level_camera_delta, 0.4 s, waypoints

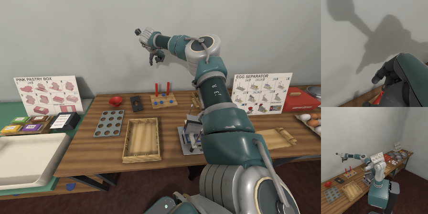R -41 312 739, -23 94 26, 70 -3 72, 22, tips 15 21 124, 15 72 125, 6 43 75, -10 40 67, -22 39 60. Base. Head -35 45. Camera 626, 0 71 70, 100 0 0

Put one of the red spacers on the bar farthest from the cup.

R502499499500500501499t500500500i500499500m500500500r500501500l500500500 B498499498
